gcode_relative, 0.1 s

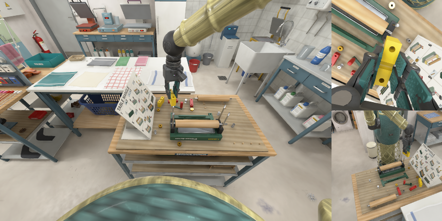R 622 70 313, 1 1 -100, -42 91 0, 24. Base. Camera 130 14 684, 69 12 -71, 17 -98 0

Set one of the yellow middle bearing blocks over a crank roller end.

G91 G1 X-4.3 Y-3.2 Z-3.7 A0.0 B0.2 C-3.9 S6.7
